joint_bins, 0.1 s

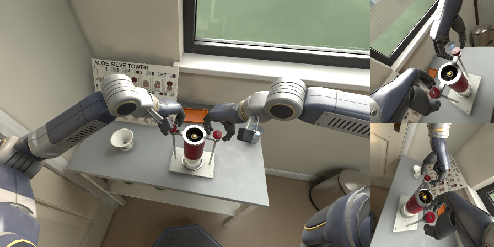R joints 66 97 -93 123 87 -47 13, 402 -137 245, 0 0 -100, 68 73 0, 39, tips 15 19 124, 24 73 125, 6 73 125, -10 41 66, -22 39 60. L joints 31 69 -73 110 59 -78 23, 442 7 245, 0 -1 -100, -68 74 -1, 38, tips 14 -20 124, 24 -74 125, 6 -74 125, -10 -41 65, -21 -39 59. Torso joints 609. Base. Head -5 52. Camera 109 -7 684, 62 -5 -79, -9 -100 0

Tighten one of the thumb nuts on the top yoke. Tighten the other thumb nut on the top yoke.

128 128 128 128 128 128 128 102 128 128 128 128 128 128 128 128 128 128 128 128 128 128 128 128 128 128 128 128 128 128 101 128 128 128 128 128 128 128 128 128 128 128 128 128 128 128 128 128 128 128 128 128
